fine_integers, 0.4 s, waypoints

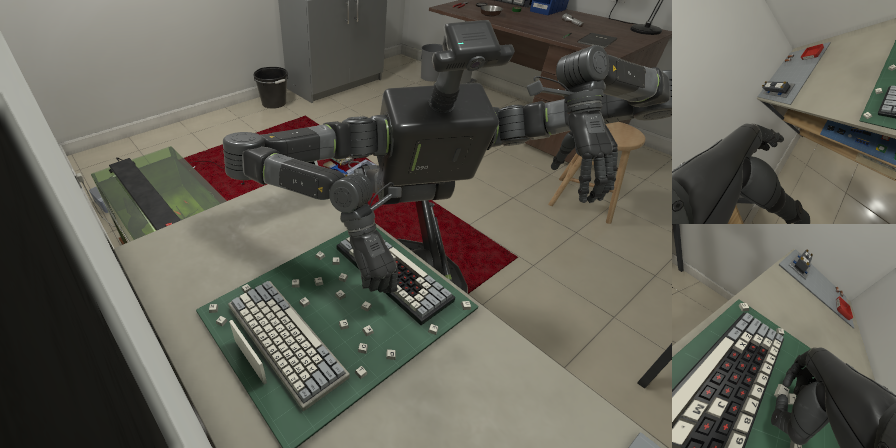R 511 -240 46, -7 -4 -100, 91 40 -8, 4, tips 18 32 106, 18 60 108, 7 43 68, -10 40 61, -21 40 56. L 457 171 244, 0 0 -100, -100 0 0, 96, tips 15 12 123, 21 -106 124, 4 -106 125, -13 -107 122, -28 -104 102. Base. Camera 1112 -401 754, -75 9 -65, 13 99 -2
51060,-24015,4592,-17006,-25921,1064,411,1790,3233,10601,1815,5966,10761,652,4321,6847,-966,4026,6111,-2140,3958,5567,45715,17107,24433,-22218,22183,-44,9600,1508,1199,12309,2109,-10566,12423,399,-10621,12530,-1253,-10690,12154,-2814,-10438,10221,0,0,0

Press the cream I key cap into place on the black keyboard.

43733,-22387,4018,-15687,-26650,1161,181,1775,3340,10496,1844,5753,10644,647,4321,6898,-974,4034,6140,-2084,3931,5574,45751,17109,24374,-22214,22169,-42,9600,1508,1199,12309,2109,-10566,12423,399,-10621,12530,-1253,-10690,12154,-2814,-10438,10221,-17,22,-1
